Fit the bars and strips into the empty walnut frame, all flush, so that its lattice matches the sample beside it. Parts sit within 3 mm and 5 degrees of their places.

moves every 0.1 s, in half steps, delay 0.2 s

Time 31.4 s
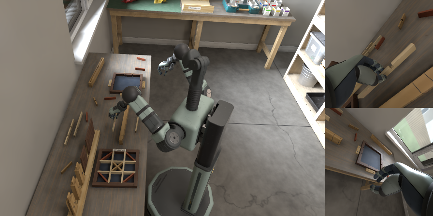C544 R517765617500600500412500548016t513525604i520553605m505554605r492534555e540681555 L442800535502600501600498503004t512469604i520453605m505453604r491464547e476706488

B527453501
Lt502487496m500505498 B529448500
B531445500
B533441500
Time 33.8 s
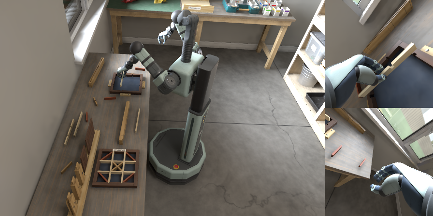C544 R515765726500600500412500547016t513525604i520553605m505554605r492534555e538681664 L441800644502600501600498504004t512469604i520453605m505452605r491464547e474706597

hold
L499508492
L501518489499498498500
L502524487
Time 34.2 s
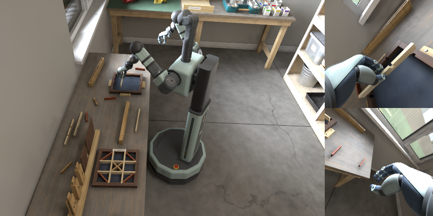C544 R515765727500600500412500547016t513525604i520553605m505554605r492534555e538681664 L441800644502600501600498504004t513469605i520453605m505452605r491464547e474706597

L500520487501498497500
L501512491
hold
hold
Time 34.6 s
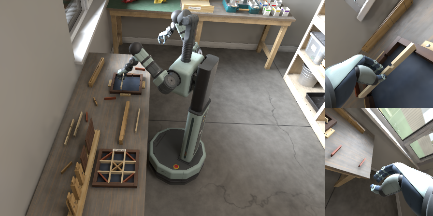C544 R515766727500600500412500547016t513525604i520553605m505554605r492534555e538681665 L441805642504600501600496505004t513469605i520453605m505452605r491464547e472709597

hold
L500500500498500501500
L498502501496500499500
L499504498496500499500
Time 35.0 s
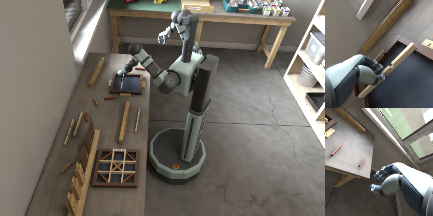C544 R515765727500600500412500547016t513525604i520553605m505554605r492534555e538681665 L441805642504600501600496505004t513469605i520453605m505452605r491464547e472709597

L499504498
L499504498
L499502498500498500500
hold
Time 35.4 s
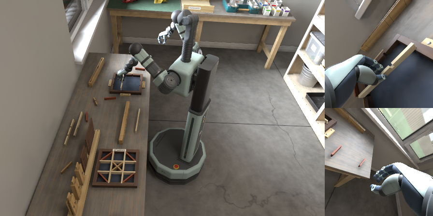C544 R515766727500600500412500547016t513525604i520553605m505554605r492534555e538681665 L440806642504600498600496505004t513469605i520453605m505452605r491464547e473710599

L502500499
L502502499503500501500
L503504497504500501500
L501502497504502501500
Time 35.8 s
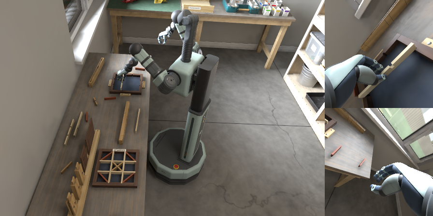C544 R515765727500600500412500547016t513525604i520553605m505554605r492534555e538681665 L440807643504600498600496506004t513469605i520453605m505452605r491464547e473710599

L499502498
hold
L501500497
L501500497
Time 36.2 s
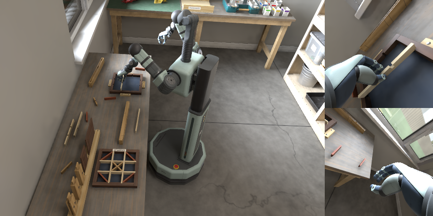C544 R515765727500600500412500547016t513525604i520553605m505554605r492534555e538681664 L440807642503600501600497505004t513469605i520453605m505452605r491464547e472711598

hold
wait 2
L501500497
L501504497
L501508497
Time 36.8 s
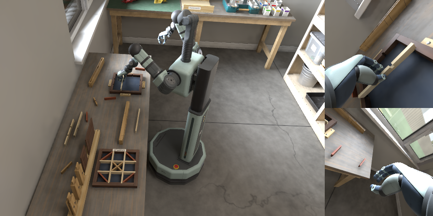C544 R515765727500600500412500547016t513525604i520553605m505554605r492534555e538681665 L440808642503600501600497505004t513469605i520453605m505452605r491464547e472711598

L501510497
L501508497
L501508497
L501508497
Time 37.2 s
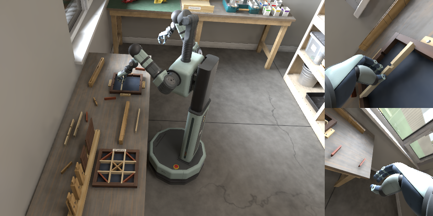C544 R515765727500600500412500547016t513525604i520553605m505554605r492534555e538681665 L440809642503600501600497505004t513469605i520453605m505452605r491464547e472712599

L499510498
L499508498
L501502497
hold
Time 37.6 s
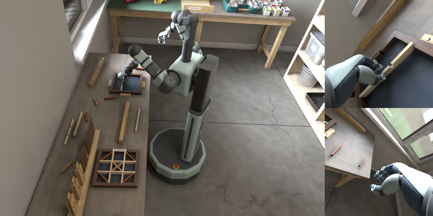C544 R515765727500600500412500547016t513525604i520553605m505554605r492534555e538681665 L440812642503600501600497505004t513469605i520453605m505452605r491464547e471713600

Lt503487495m500504498
hold
Lt501493498i499504499m500502499
Lt499500500i500501500m499500500
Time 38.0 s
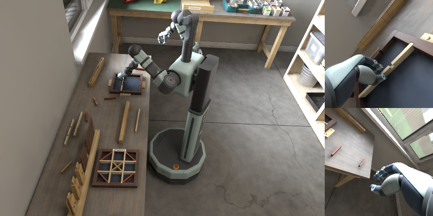C544 R515765727500600500412500547016t513525604i520553605m505554605r492534555e538681665 L440812642503600501600497505004t513469605i520453605m505452605r491464547e471714600

Lt500501500i500499500
Lt500501500m500499500
Li500499500
Lt500501500i500499500m500498500
Lt500505500i500495500m500495500
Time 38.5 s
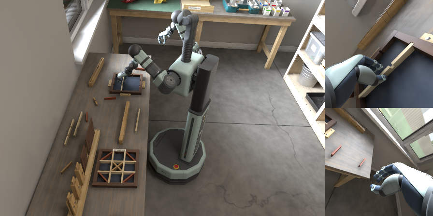C544 R515765727500600500412500547016t513525604i520553605m505554605r492534555e538681665 L440812642503600501600497505007t513471605i521452606m505451605r491464547e471714600

Lr500501504
Lm500497500
Lr500501504
Lt500500499r500501505
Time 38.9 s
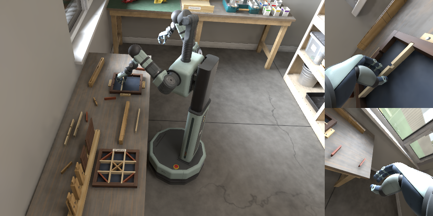C544 R515765727500600500412500547016t513525604i520553605m505554605r492534555e538681665 L440812642503600501600497505016t513475605i521447606m505446605r491465549e471714600

hold
L501490497i499500500r500501503
L501474497r500500502
L500452494
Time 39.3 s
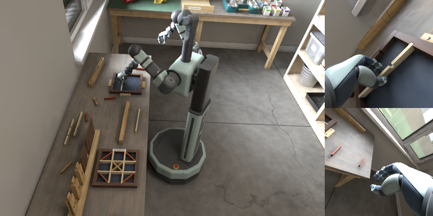C544 R515766727500600500412500547016t513525604i520553605m505554605r492534555e538681665 L440811642503600501600497505016t513475604i520447606m505446605r491466554e471713600

L495432485
L482436462
L466458433
L456480413
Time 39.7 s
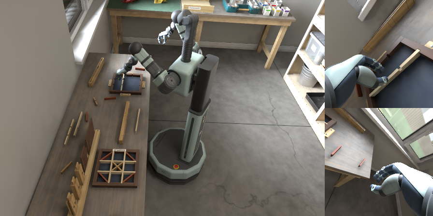C544 R515766727500600500412500547016t513525604i520553605m505554605r492534555e538681664 L439800640503600501600497505017t513475604i520447606m505446605r491466555e473707596

L453494404501500502500
L452500402e469498415
L453502404
L453502406500502500500
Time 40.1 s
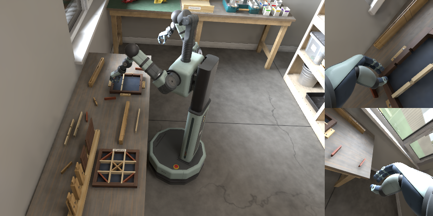C544 R515765727500600500412500547016t513525604i520553605m505554605r492534555e538681665 L430797622503600501600497505017t513475604i520447606m505446605r491466556e468701580

L453502404
L453502404
L453502406499500503500
L453502406
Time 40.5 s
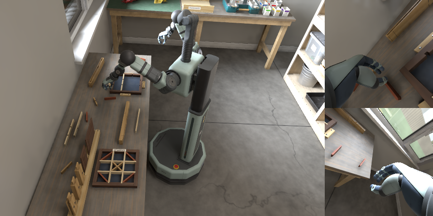C544 R515765727500600500412500547016t513525604i520553605m505554605r492534555e538680665 L419798601503600501600497504017t513475604i520447606m505446605r491466556e464701560

L451502406e501522418
L451502404
L453502406501502502500
L454500408
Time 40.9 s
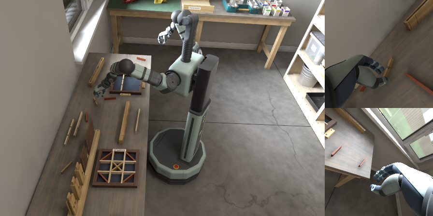C544 R515765727500600500412500547016t513525604i520553605m505554605r492534555e538680665 L408799581502600501600498504017t513475604i520447606m505446605r491466556e463704542

L455502405
L455502405
L453502406499500503500
L453500406
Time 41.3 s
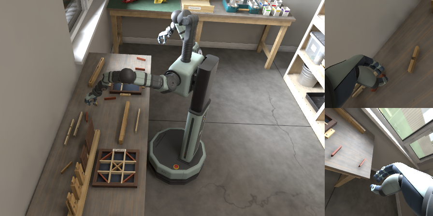C544 R515765726500600500412500547016t513525604i520553605m505554605r492534555e538681665 L398800560502600501600498503017t513475604i520447606m505446605r491466556e466709527

L453500406
L454500408
L456502407498502501500
R503500501 L456502409499502503500
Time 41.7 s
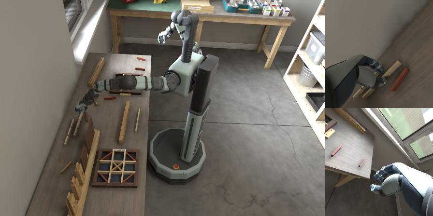C544 R515765726500600500412500547016t513525604i520553605m505554605r492534555e538681665 L386800540501600501600499503017t513475604i520447606m505446605r491466556e468714520

L458500415
L463500424
L469500434
L475498449
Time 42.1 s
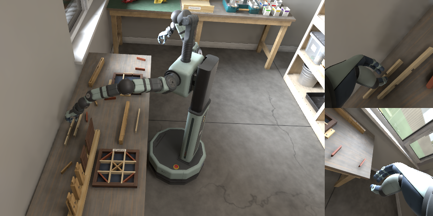C544 R515765726500600500412500547016t513525604i520553605m505554605r492534555e538681665 L376801520501600501600499502017t513475604i520447606m505446605r491466556e466720518

L484498463
L491498480
hold
L502496499
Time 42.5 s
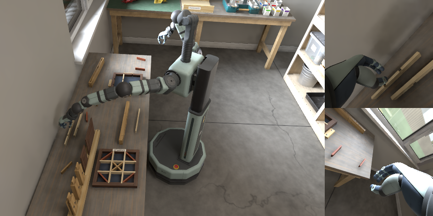C544 R515765726500600500412500547016t513525604i520553605m505554605r492534555e538681665 L371802510501600501600499502017t513475604i520447606m505446605r491466556e462727520

hold
hold
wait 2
L505498503
hold
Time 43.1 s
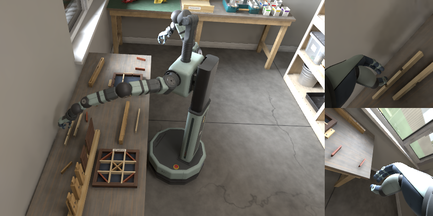C544 R515765726500600500412500547016t513525604i520553605m505554605r492534555e538681665 L371802509500600501600500502017t513475604i520447606m505446605r491466556e462728521

L505496503
hold
hold
L508516504
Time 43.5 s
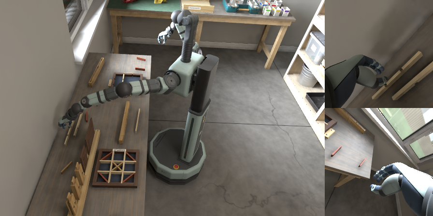C544 R515765726500600500412500547016t513525604i520553605m505554605r492534555e538681665 L371801509500600501600500502017t513475604i520447606m505446605r491466556e462728520

L511534507
L511542507
L508540506
L505532503
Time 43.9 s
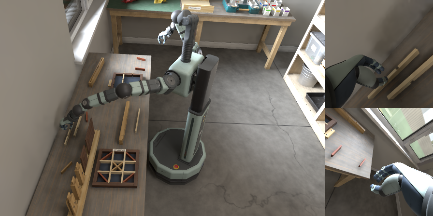C544 R515765726500600500412500547016t513525604i520553605m505554605r492534555e538681665 L372806510500600500600500502017t513475604i520447606m505446605r491466556e462729520

L504520501
L503508501
L503500501
hold
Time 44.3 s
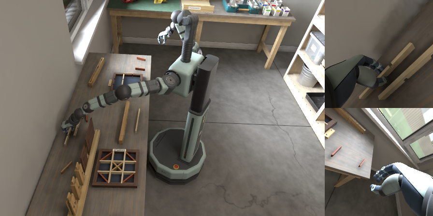C544 R515765726500600500412500547016t513525604i520553605m505554605r492534555e538681665 L372813511500600501600500502017t513475604i520447606m505446605r491466556e461733520

Li500503499m500501500
Lt500497500i500506499m500504500
Li500505500
Lt500497500i500504500m500505500
Lt500497500i500504500m500505500
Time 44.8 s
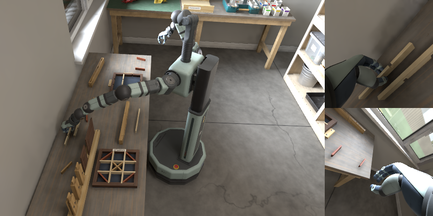C544 R515765726500600500412500547016t513525604i520553605m505554605r492534555e538681665 L372813511500600501600500502012t513474604i520450605m505448605r491466556e461733521

Lt500497500i500505500m500505500
Lt500499500i500501500m500505500
Li500501500m500501500
Lt500494499i499503499m500502499r500500499
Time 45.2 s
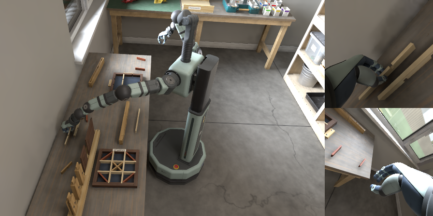C544 R515765726500600500412500547016t513525604i520553605m505554605r492534555e538681665 L372813511500600501600500502006t513472604i520454606m505453606r491466556e461733521

Lt501489497i499505498m500503498r500500497
Lt501488496i499506497m499505497
hold
Lt501488496i498507498m499507497r500500498
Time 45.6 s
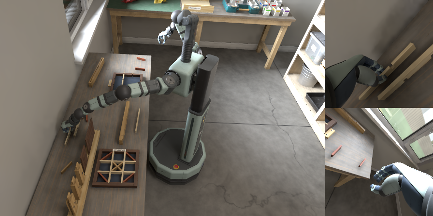C544 R515765726500600500412500547016t513525604i520553605m505554605r492534555e538681665 L372813511500600501600500502004t513471604i520454605m506454605r491466554e461733521

Li498507498r500500498
Lm500506497r500500498
L504494501
L504478501r500500498
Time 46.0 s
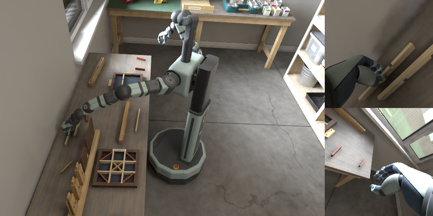C544 R515765726500600500412500547016t513525604i520553605m505554605r492534555e538681665 L372813511500600501600500502004t513471604i520455606m505455605r491466551e461733521

L503458503
L506436511
L509422522r500499498e517452495
L519434553e517452495
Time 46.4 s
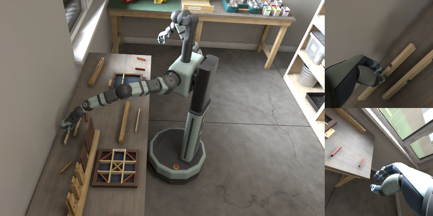C544 R515765726500600500412500547016t513525604i520553605m505554605r492534555e538681665 L372808511500600501600500502004t513471604i520455606m505454605r491466549e461731520

L529460583
L532482599
L533496605r500499499
L535502609
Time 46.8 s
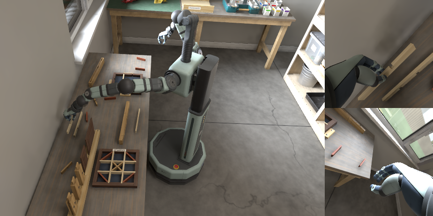C544 R515765726500600500412500547016t513525604i520553605m505554605r492534555e538681665 L376796524500600501600500502004t513471604i520455606m505455605r491465548e466720518

L534502607
L533502605
L534502607
L534504607
